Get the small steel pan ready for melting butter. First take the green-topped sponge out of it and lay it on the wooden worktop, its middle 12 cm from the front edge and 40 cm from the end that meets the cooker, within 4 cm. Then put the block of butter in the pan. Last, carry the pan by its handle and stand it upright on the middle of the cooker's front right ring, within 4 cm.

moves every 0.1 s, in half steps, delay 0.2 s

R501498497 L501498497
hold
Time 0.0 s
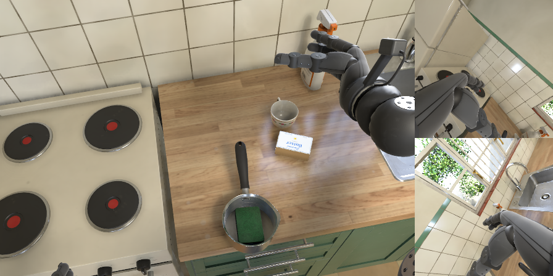C555 R533597362423514562563533570096t517487622i529606624m506607625r482607621e626596328 L450630274554522581584490447096t517513622i529394624m506393625r482393621e446690192

Rr501490501
R503496496r504458495
Rr505437468
Rr504447448
Rr501475453
hold
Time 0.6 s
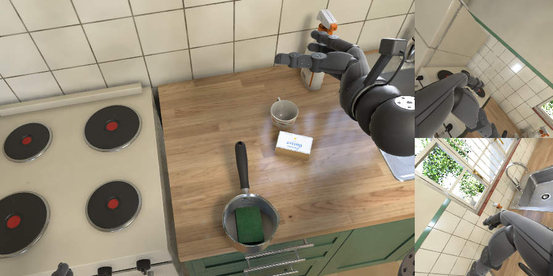C555 R533597362423514562563533570096t517487622i529606624m506607625r486565615e626596328 L450630274554522581584490447096t517513622i529394624m506393625r482393621e446690192

hold
R502500499498500501500r500500497
R506512511492496507500t500506502i499494501m500494500
R510528522485492510500t500511502i499489501m500488500
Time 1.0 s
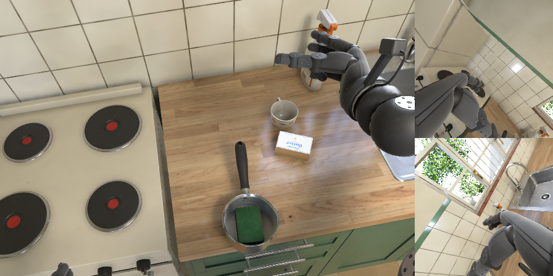C555 R533597362423514562563533570096t517487622i529606624m506607625r487540568e626596328 L450630274554522581584490447096t517513622i529394624m506393625r482393621e446690192

R514542533475490513500t500512502i499489501m500488500
R516552537470488516500t500511500i500495500m500489500
R515558535468488517500t500503500i500495500m500495500
R512562534467490516500t500502500m500497500
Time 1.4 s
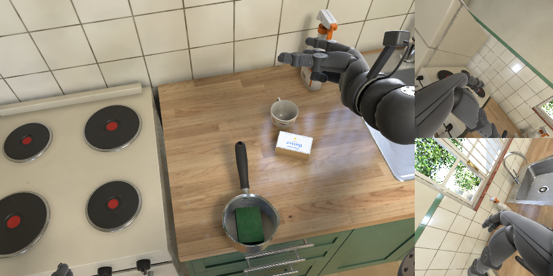C555 R535605367418516555555548568080t517498624i528595625m506595625r487540566e630614338 L450630274554522581584490447096t517513622i529394624m506393625r482393621e446690192

R506564528467492511500t500502500i500498500m500498500
R503568521467492507500t500499500i500499500m500499500e441634542
R504574516467494502500t500501500i500498500m500498500e463602516
R506582511464496497500t500509500i500494500m500495499r500501498e474576503
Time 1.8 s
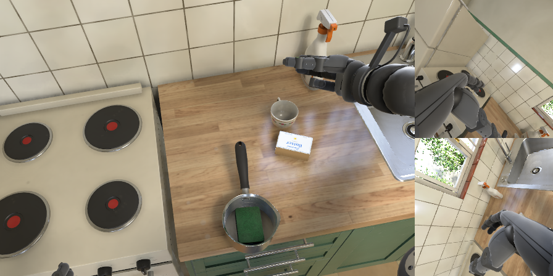C555 R537617374412519545545567559073t517502624i528591625m506591625r487540566e623640349 L450630274554522581584490447096t517513622i529394624m506393625r482393621e446690192

R500582500465498490500t500502500i500499500m500501500r500501500
R491582489468500483500i500501500m500502500r500500501
R486580478471502477500i500503500
R482572471476502472500
